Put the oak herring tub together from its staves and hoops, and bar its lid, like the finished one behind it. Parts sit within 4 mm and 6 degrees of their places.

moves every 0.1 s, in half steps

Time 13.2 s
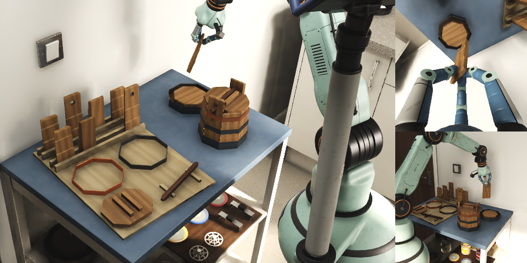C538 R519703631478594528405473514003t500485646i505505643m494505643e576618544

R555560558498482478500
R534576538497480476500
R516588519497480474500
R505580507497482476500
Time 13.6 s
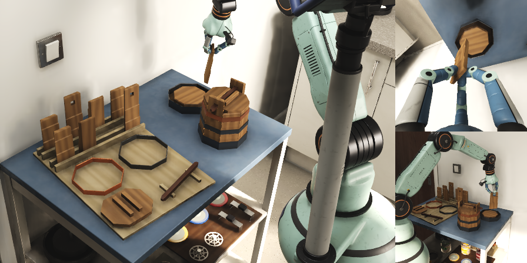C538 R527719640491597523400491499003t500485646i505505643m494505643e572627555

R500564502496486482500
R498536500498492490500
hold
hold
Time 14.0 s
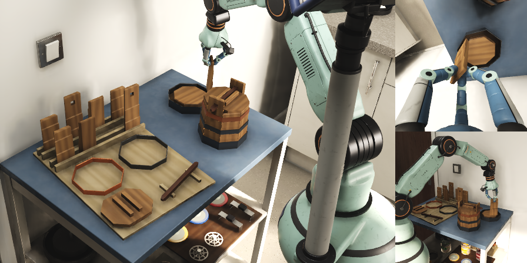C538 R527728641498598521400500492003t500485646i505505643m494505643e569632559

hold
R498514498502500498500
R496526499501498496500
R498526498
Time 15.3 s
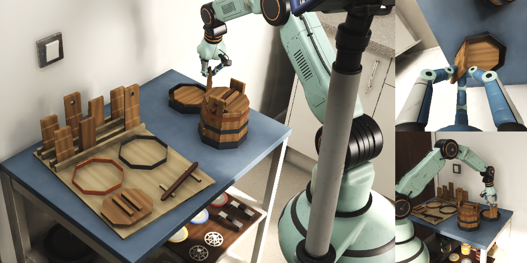C538 R527739640500598521400501492004t500485646i505505643m494505643e566637561

Rt500509496i492494495m508494495
Rt500500501i499500500m501500500
Rt500498500i502501500m498501500
R500502500
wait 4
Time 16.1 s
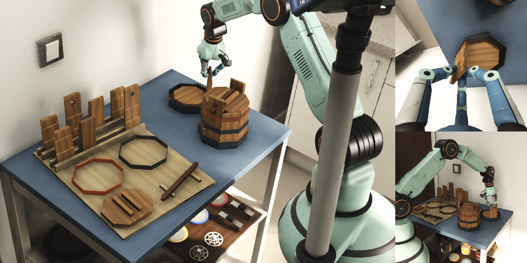C538 R527739640500598521400501492008t500483646i507506643m492506643e566637561

R498472498500502502500t500489500i513506502m488506502
R492444489503504504500t500486500i518508503m483508503
R471440465505512513500t500490500
R449454441507520525500t500498500i508504501m492504501
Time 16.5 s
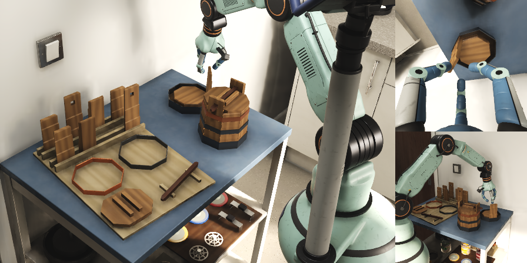C538 R522729635494597524400494498038t500471646i523513646m477513646e567631557

R437458431508526531500
R437460429506526531500i500500501
R435464429504524528500
R431466428501526524500
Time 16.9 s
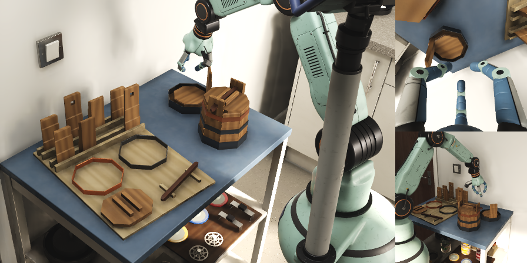C538 R508721620479593531405472517039t500472646i524514647m476514646e569620543

R427470431498528519500m500500501
R424474434495528513500
R420478436493528507500
R418482439490530500500
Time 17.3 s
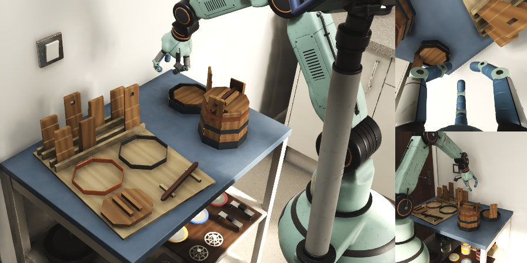C538 R491715605478592533414466538039t500473646i524514647m476514647e565618535

R414488440488532492500
R411492442487534486500
R411494444489534484500
R414500448491532484500
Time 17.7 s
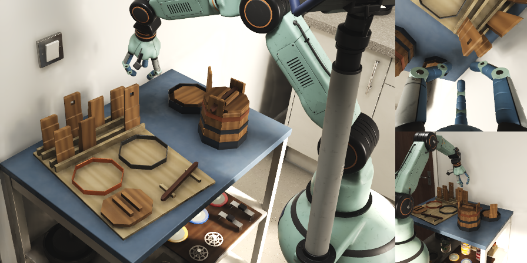C538 R475713594494596529422478558039t500473646i524514647m476514647e550628534

R437516460493524487500
R462530475496514491500
R484522489
R498508498500502500500
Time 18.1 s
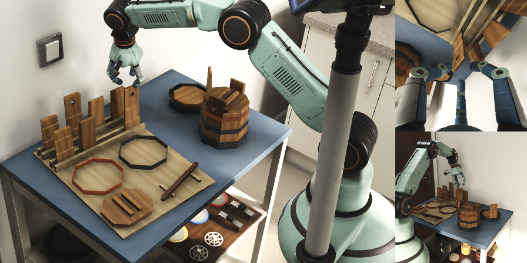C538 R465717588505597525428485568039t500473646i524514647m476514647e539639535

hold
R500500500
R498502500t500505501i494496500m506496500
R500516502t500511501i489493500m511493500
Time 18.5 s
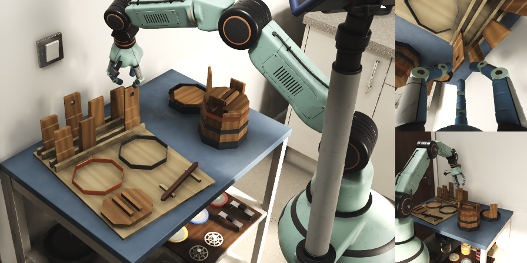C538 R465718588504597526429485569034t500475647i522512647m478513647e539639534

R503532504t500512500i489493499m511493499
R501538504t500503499i496498499m504498499
R501534504t500509496i488494494m511494494
R500520502t500504498i496498498m504498498
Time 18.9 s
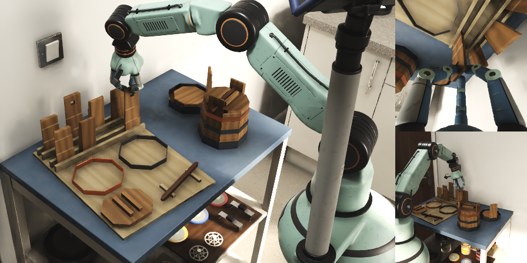C538 R466725589504597526429485569011t500485645i511507645m489507645e538641535

Rt500511496i488493494m512493494
Rt500516493i484489490m516489490
Rt500518491i482487487m518487487
Rt500518490i485487488
Ri486487489m514487489
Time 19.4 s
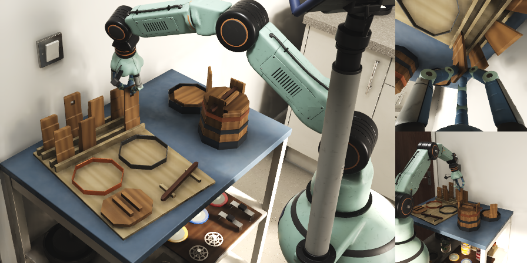C538 R466725588504597525429485569004t500486645i506506643m494506643e538641536

Rt500518490m513487489
Ri487487489m513486489
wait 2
R500474500
R505448505500498502500i488486489m512485489
R523440522503482505500
R546446544505464507500
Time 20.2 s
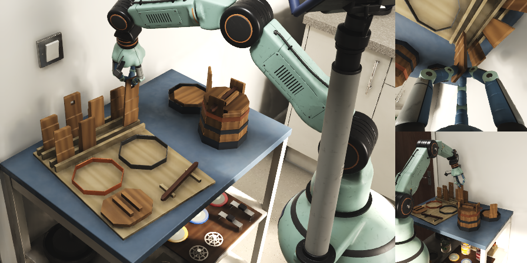C538 R468717590502596526425484565004t500486646i506505643m494505643e542636535

R563450559508452509500i489486490m511486490
R570456564510446510500t500518490i484490488m515490488
R570460565514446509500
R569462568518448507500
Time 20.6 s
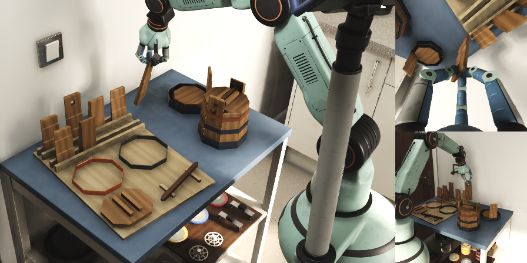C538 R481707604483594531408474530003t500486646i506505643m495505643e558622536

R567466568516450501500
R566470573516450497500
R564474577513452495500
R563478579513454491500
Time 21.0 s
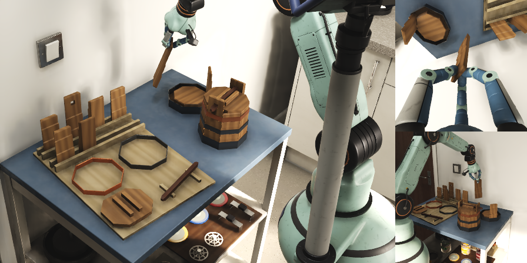C538 R495701620471590533404472492003t500486646i506505643m495505643e569618539

R559480582511456485500
R557486582509458482500
R556490585504458481500
R554496587502458481500
